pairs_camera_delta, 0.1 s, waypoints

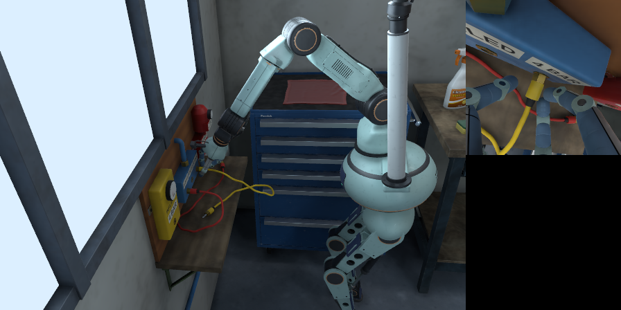R -105 40 1506, -41 60 69, 24 -66 72, 25, tips 0 -45 146, 8 4 147, -7 4 147. Camera 1753, -7 -84 -53

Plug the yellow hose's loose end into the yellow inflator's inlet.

position x=+8 y=-8 z=-11 grip=+1 thumb thumb_x=+0 thumb_y=+0 thumb_z=+0 index index_x=+0 index_y=+0 index_z=-1 middle middle_x=+0 middle_y=+0 middle_z=+0
